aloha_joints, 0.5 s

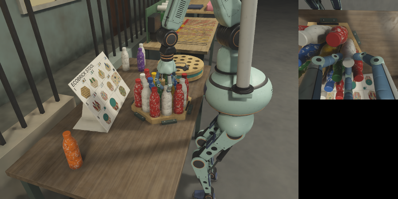R joints -35 16 138 -10 22 -16, 255 187 184, 0 0 -100, 49 87 0, 31, tips 0 -24 146, 20 11 145, -19 12 145. Torso joints 298. Base. Camera 6 1114 724, 29 -79 -54, -94 -33 -4
[-0.613, 0.272, 2.401, -0.176, 0.387, -0.283, 0.22, 0.000, -0.024, 0.146, 0.020, 0.011, 0.145, -0.019, 0.012, 0.145, 0.298, 0.000, 0.000, 0.000]

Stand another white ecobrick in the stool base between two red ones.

[-0.622, 0.139, 2.374, -0.129, 0.544, -0.327, 0.35, 0.000, -0.033, 0.146, 0.029, 0.017, 0.147, -0.028, 0.016, 0.146, 0.298, 0.000, 0.000, 0.000]
